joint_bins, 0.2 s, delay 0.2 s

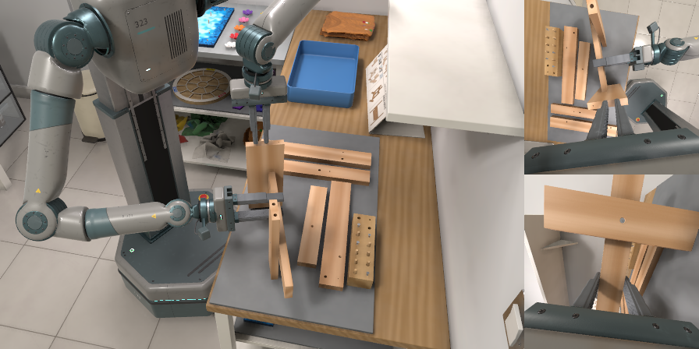R joints 15 38 -48 111 -14 -2 -40, 583 -40 931, 66 75 0, 0 0 -100, 50. L joints 117 14 -113 116 -73 66 51, 478 6 1074, 2 1 -100, -66 -75 -2, 16. Torso joints 771. Base. Camera 1085 -629 1818, -49 51 -71, 73 68 -1

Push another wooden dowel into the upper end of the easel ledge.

128 128 128 129 128 127 128 79 122 121 122 101 133 141 98 30 127 128 128 128
